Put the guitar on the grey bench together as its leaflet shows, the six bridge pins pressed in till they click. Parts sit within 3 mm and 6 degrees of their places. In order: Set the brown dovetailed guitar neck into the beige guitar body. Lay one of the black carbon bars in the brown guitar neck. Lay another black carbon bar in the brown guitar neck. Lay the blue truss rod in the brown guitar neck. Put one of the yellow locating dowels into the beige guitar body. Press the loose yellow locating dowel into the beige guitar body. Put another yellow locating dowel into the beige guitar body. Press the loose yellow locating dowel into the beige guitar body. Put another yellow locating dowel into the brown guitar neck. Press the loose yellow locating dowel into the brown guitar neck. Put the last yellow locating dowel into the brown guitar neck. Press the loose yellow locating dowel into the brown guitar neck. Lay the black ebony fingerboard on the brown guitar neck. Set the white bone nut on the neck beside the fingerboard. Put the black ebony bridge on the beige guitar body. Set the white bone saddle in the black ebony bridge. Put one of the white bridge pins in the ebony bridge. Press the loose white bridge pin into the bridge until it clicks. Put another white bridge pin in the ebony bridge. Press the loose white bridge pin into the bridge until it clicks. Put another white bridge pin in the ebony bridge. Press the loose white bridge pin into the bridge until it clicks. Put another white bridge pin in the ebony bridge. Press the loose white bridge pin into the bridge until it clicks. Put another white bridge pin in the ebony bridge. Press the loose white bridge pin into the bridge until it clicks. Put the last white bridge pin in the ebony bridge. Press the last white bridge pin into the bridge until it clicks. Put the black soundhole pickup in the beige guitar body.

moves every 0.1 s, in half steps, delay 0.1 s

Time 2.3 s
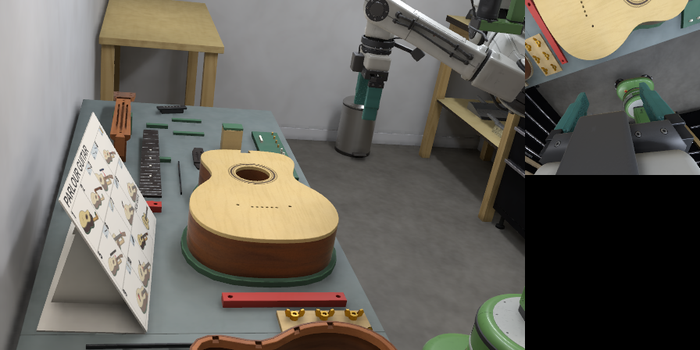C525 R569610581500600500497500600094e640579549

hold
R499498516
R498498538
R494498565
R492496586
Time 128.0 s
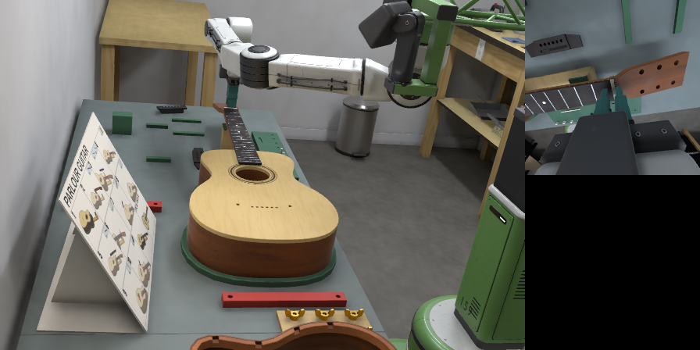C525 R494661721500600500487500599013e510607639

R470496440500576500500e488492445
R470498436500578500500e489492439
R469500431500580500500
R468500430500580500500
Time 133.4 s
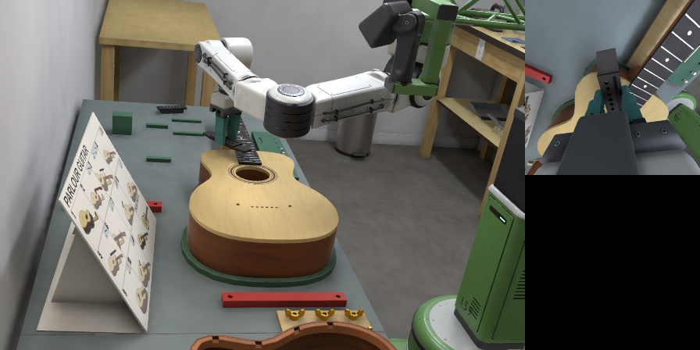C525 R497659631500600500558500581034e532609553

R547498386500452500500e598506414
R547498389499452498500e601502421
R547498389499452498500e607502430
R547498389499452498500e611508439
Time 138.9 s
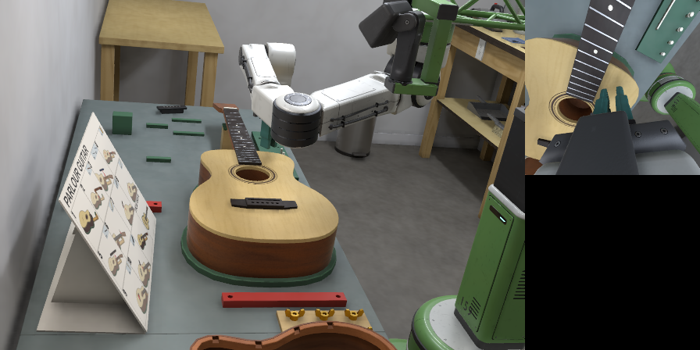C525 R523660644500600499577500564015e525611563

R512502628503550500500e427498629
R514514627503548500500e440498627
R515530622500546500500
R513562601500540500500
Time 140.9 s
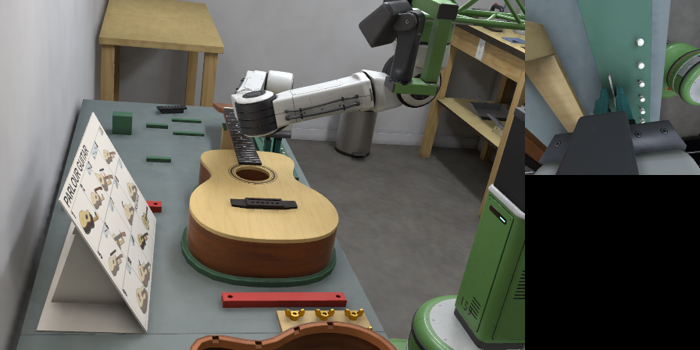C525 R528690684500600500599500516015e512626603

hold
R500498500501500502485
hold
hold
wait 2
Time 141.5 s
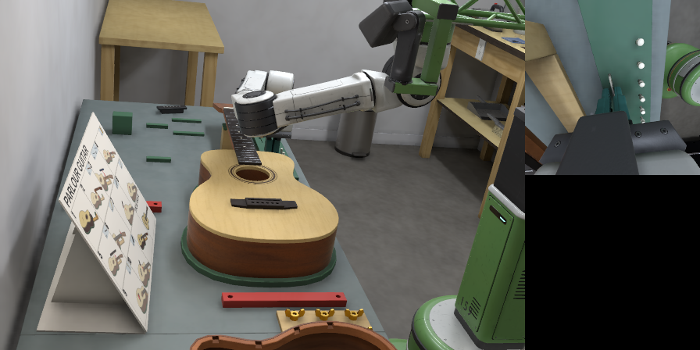C525 R528690684500600500599500516003e512626603

hold
R500490500500500500500
R500472500
R497446482500494500500e493466483
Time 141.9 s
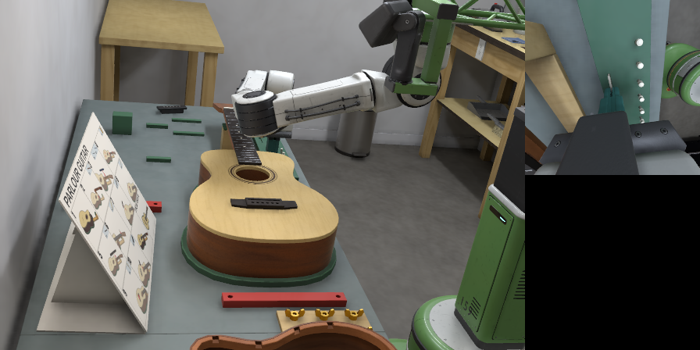C525 R528688684500600500599500516002e512625603

R495422455500482500500
R490412426500472500500
R488416410499466498500
R488424403499462498500
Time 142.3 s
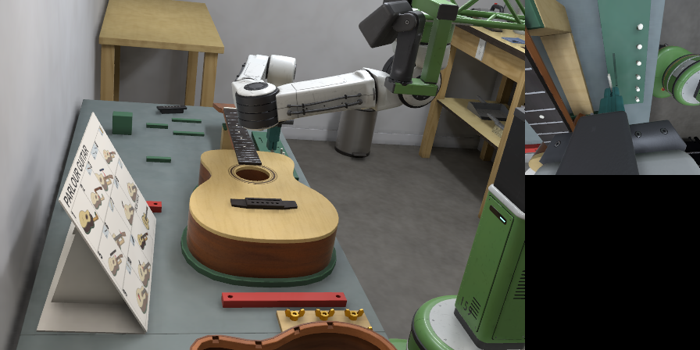C525 R526673673499600501595500530002e513616589

R486434397500458500500e537464393
R486452390500456500500e551470388
R488474382499454498500e568488384
R490488378499452498500e582498384
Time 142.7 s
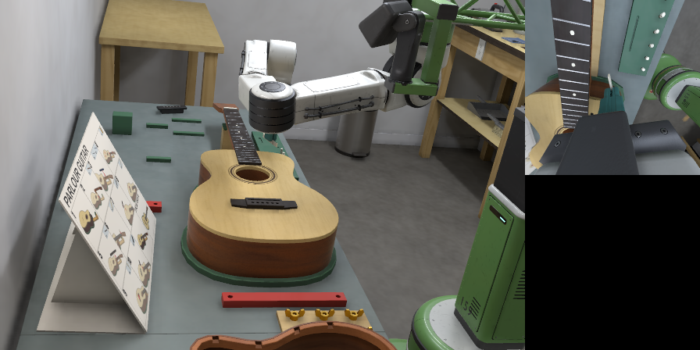C525 R524660650500600501582500557002e523611565

R491494376499450498500e593498388
R493494375498450501500
R493494375498450501500
R493494375500452500500
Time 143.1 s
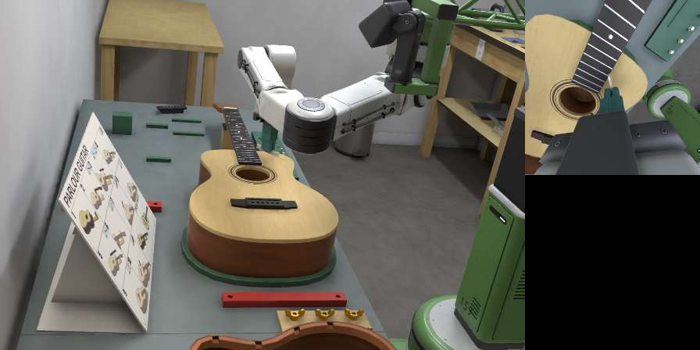C525 R522659624500600500556500583002e545611542

R493494375499452498500
R496494376499450498500e615494441
R499496376500450500500e615488451
R500496375498450501500e610492462
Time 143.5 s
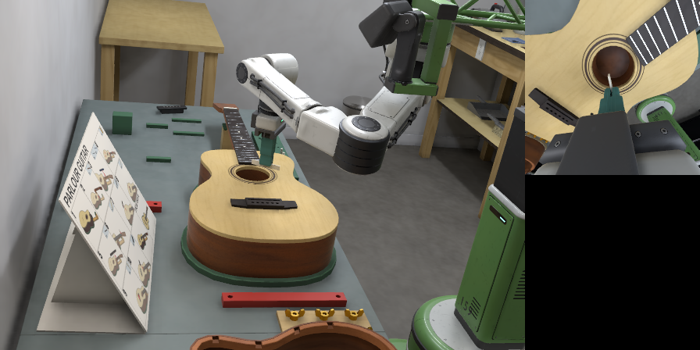C525 R520658598500600501523499597002e570611529

R499494374498452501500e601496473
R499494388498456501500e583500483
R501496414499466498500e557516491
R499496447499478498500
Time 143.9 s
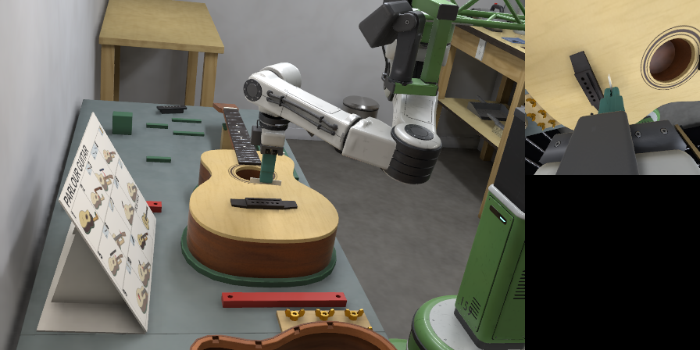C525 R520657573500600500490500599002e587612525

R499498478
hold
R500500500
hold
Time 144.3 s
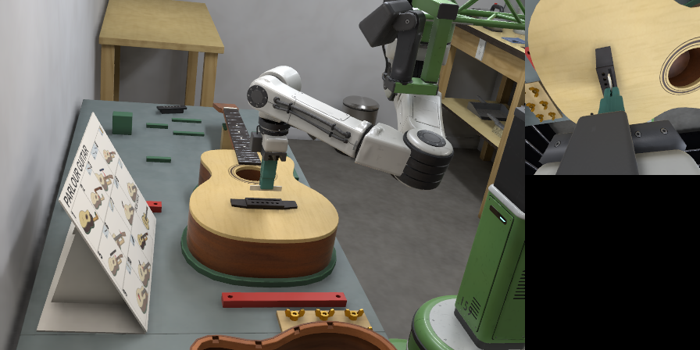C525 R520657569500600500483500599002e589612525

hold
hold
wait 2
R500510503e502498499
R500522503e502494499
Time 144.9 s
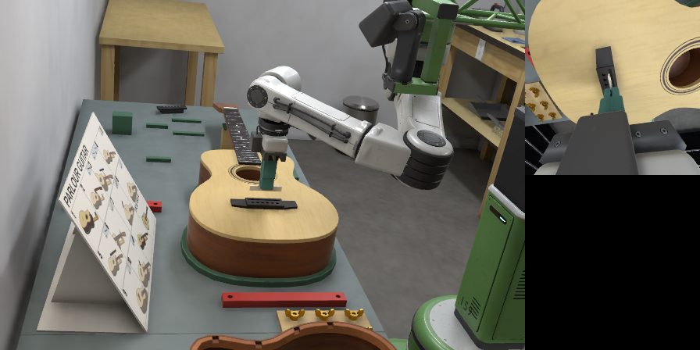C525 R520658569500600500484500599002e589612525

R500526500e502492499
R500522500e506496498
R500516500e506500498
R500512500e504502499
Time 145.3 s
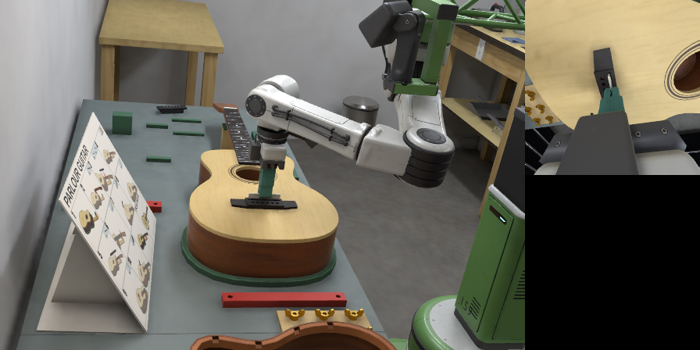C525 R520662569500600500483500599002e589611525

R500510500e500502500
R500508503
hold
hold
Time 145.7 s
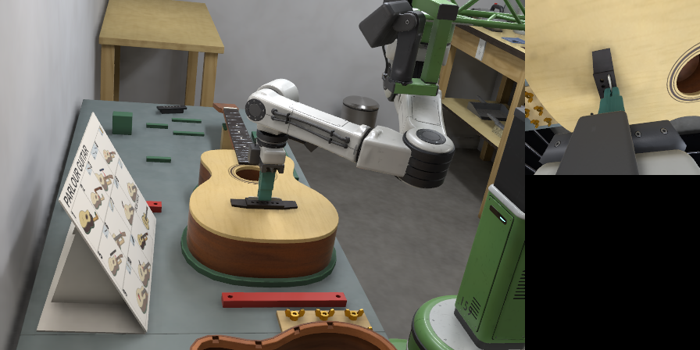C525 R520664569500600500484500599002e589612525

R500502500
hold
hold
hold
R500500500500500500511
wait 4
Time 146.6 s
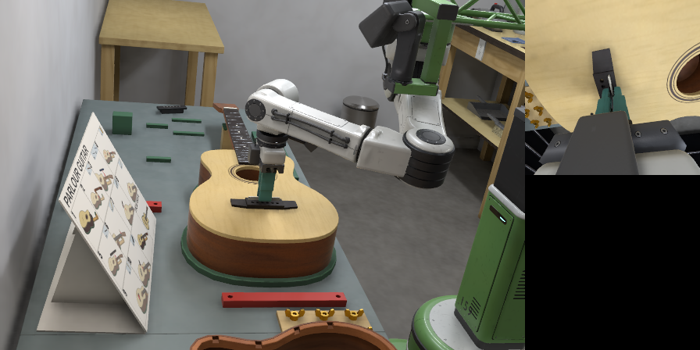C525 R520664569500600500483500599013e589612525

hold
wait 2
R500478503e496504501
R498458511500500500505
R487462551
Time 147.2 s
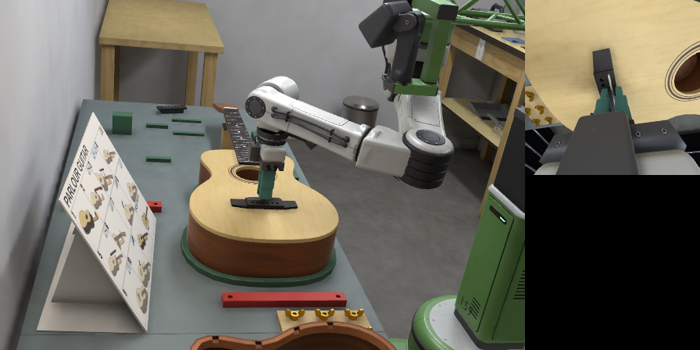C525 R520660570500600500484500599013e588611525

R474478594
R472494620
R478502625e389502534
R488506626e393490539
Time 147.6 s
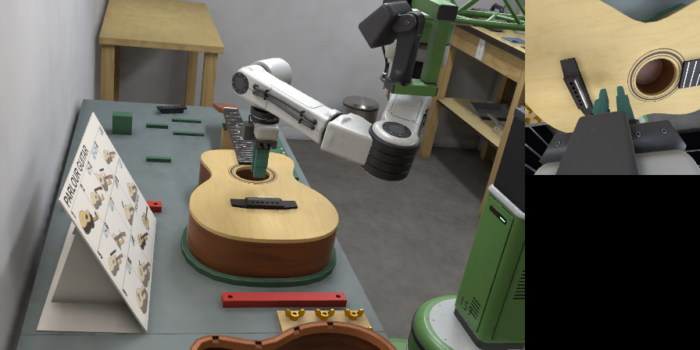C525 R515657592500600500483500599018e568611530

R497506627e393484546
R505506626e396492554
R514506624e397488565
R526504624e401490572
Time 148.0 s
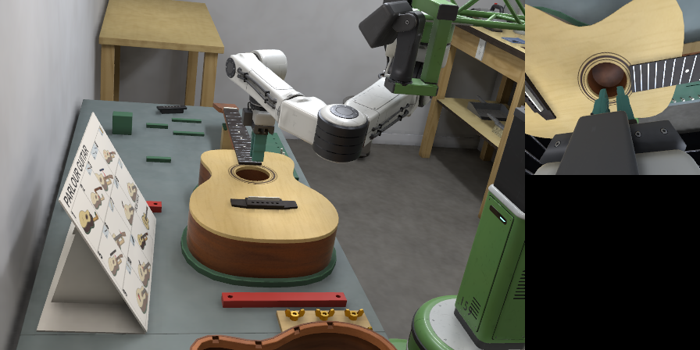C525 R516659618500600500483500599018e545608542

R535504622e403498585
R542506619e409506593
R547508616
R557516609
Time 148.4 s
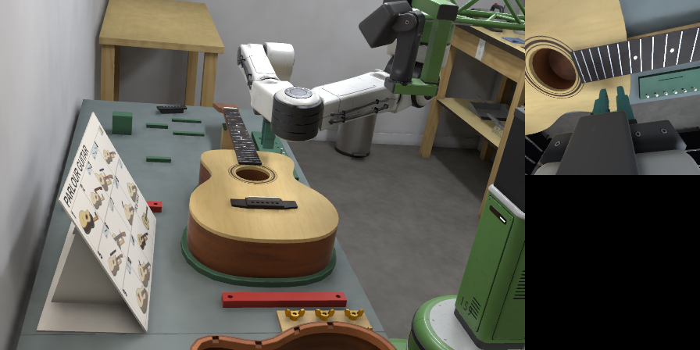C525 R524660644500600500484501599018e525608562

R561532601
R560558585
R554578570
R543574551
